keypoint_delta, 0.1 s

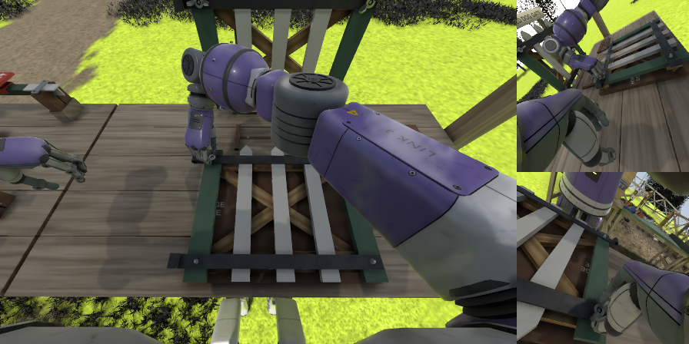R -140 421 299, 1 100 1, -26 1 -97, 15, tips 14 25 125, 15 68 125, 7 43 74, -10 40 66. L -429 341 174, 0 100 0, -87 0 -50, 36, tips 15 -21 124, 24 -72 126, 6 -72 125, -10 -40 66. Base. Head 0 60. Camera 1332, 0 87 50, 100 0 0

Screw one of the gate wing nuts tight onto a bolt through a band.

R500500500506500493495500507t502500499i500500500m500500500r500500500 L500500500496500498504500502t500500500i500499500r500499499 B500500500 E500499
